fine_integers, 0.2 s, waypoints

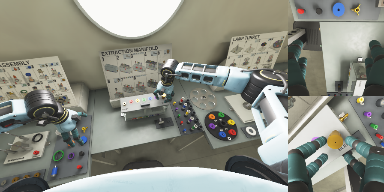R 483 -152 171, 0 0 -100, -56 -83 0, 31, tips 18 -23 131, 19 24 131, -19 24 131, -19 -24 131. L 313 275 219, 0 -1 -100, 100 10 0, 112, tips 19 66 131, 19 -66 131, -19 -66 131, -19 66 131. Base. Head -5 55. Camera 125 -6 717, 57 -5 -82, -9 -100 0
48327,-15189,17082,30043,-9134,80,3094,1813,-2339,13107,1857,2374,13113,-1857,2366,13083,-1857,-2359,13097,31341,27500,21893,21040,23252,-31,11170,1890,6588,13147,1857,-6565,13111,-1857,-6559,13118,-1857,6605,13102,0,0,0,-890,9613

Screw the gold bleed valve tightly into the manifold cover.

48012,-16400,17133,31375,1144,-65,3067,1813,-2327,13108,1857,2334,13045,-1857,2288,13100,-1857,-2369,13091,31350,27518,21887,21047,23257,-13,11170,1887,6583,13151,1857,-6529,13191,-1857,-6516,13201,-1857,6575,13123,-20,13,2,-918,9603
